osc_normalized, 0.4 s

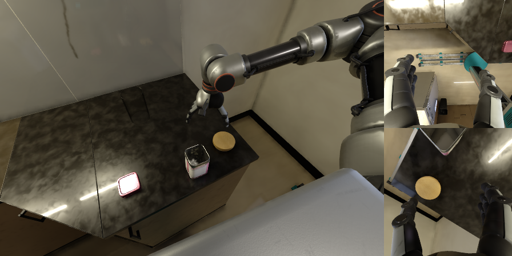R 488 -226 155, 0 1 -100, 61 79 1, 126, tips 0 -73 145, 23 72 147, 0 72 147, -23 72 147. L 392 544 350, 0 0 -100, 0 -100 0, 126, tips 0 76 145, 23 -74 147, 0 -74 147, -23 -74 147. Base. Head -20 50. Camera 122 -27 599, 60 -22 -77, -35 -94 0

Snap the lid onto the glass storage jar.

[-0.094, -0.438, -0.353, -0.003, 0.009, -0.235, -1.00, 0.000, 0.000, 0.000, 0.000, 0.000, 0.000, 0.000, 0.000, 0.000, 0.000, 0.000, 0.000, 0.000, 0.000, 0.000, 0.000, 0.000, 0.000, -1.00, 0.000, 0.000, 0.000, 0.000, 0.000, 0.000, 0.000, 0.000, 0.000, 0.000, 0.000, 0.000, 0.000, 0.000, 0.000, 0.000, 0.000]
